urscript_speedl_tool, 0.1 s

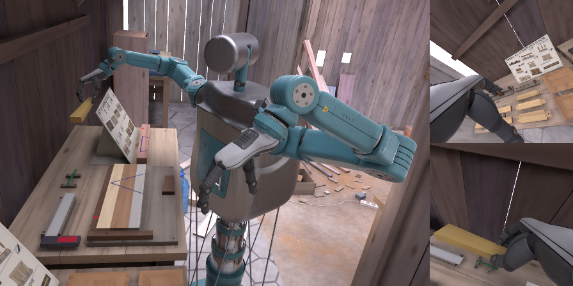R -474 440 1303, 8 87 -49, -100 7 -4, 20, tips 16 30 124, 22 64 125, 4 64 125. L 59 343 530, 0 100 0, 84 0 54, 96, tips 15 12 123, 21 -106 124, 4 -106 125. Base. Camera 788, 4 41 91, 100 -9 0

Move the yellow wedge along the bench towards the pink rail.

speedl(in_tool([-0.060, -0.060, 0.039, 0.35, -0.06, -0.60]), a=5) # right
rq_move(241) # right
set_thumb([0.000, 0.000, 0.000]) # right
set_index([0.000, 0.000, 0.000]) # right
set_middle([0.000, 0.000, 0.000]) # right
speedl(in_tool([0.000, 0.000, 0.000, 0.00, 0.00, 0.00]), a=5) # left
rq_move(0) # left
set_thumb([0.000, 0.000, 0.000]) # left
set_index([0.000, 0.000, 0.000]) # left
set_middle([0.000, 0.000, 0.000]) # left
set_base([0.001, 0.003, 0.00])
